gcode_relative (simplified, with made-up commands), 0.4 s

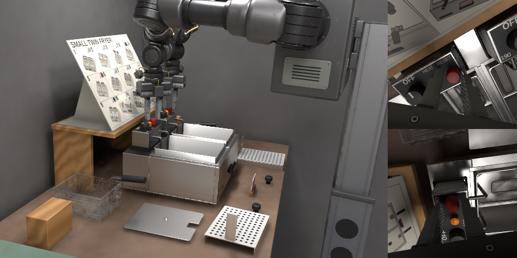R 580 -125 1010, 0 0 -100, -97 -25 0, 27. L 555 47 1009, 0 0 -100, -57 -82 0, 27. Base. Camera -103 1235 1378, 37 -88 -29, -91 -41 6

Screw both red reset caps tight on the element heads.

T1 G91 G1 X-0.1 Y-0.7 Z0.2 A0.0 B0.0 C48.7 S27.0
T2 G91 G1 X0.2 Y-0.5 Z0.6 A0.1 B0.3 C49.5 S27.1
